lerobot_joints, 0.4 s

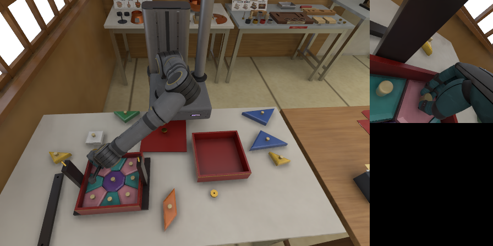R joints -14 69 -58 95 20 49 93, 370 -305 55, -3 -4 -100, -66 -75 5, 7, tips 12 27 104, 21 46 105, 5 47 105. Torso joints 592. Base. Camera 747 -20 754, -63 9 -77, 10 99 4
{"j1.pos": -13.8, "j2.pos": 69.3, "j3.pos": -58.0, "j4.pos": 94.9, "j5.pos": 19.6, "j6.pos": 49.0, "j7.pos": 92.8, "grip.pos": 8, "thumb_x.pos": 12.5, "thumb_y.pos": 27.3, "thumb_z.pos": 104.1, "index_x.pos": 20.5, "index_y.pos": 45.8, "index_z.pos": 105.4, "middle_x.pos": 5.4, "middle_y.pos": 47.4, "middle_z.pos": 105.5, "t1.pos": 592.1, "forward.pos": 0.0, "left.pos": 0.0, "turn_left.pos": 0.0}

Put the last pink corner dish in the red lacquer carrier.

{"j1.pos": -13.7, "j2.pos": 69.0, "j3.pos": -58.5, "j4.pos": 94.2, "j5.pos": 19.6, "j6.pos": 50.8, "j7.pos": 93.5, "grip.pos": 14, "thumb_x.pos": 12.4, "thumb_y.pos": 25.6, "thumb_z.pos": 104.1, "index_x.pos": 20.6, "index_y.pos": 47.5, "index_z.pos": 105.5, "middle_x.pos": 5.4, "middle_y.pos": 49.1, "middle_z.pos": 105.5, "t1.pos": 592.1, "forward.pos": 0.2, "left.pos": 0.1, "turn_left.pos": 0.0}
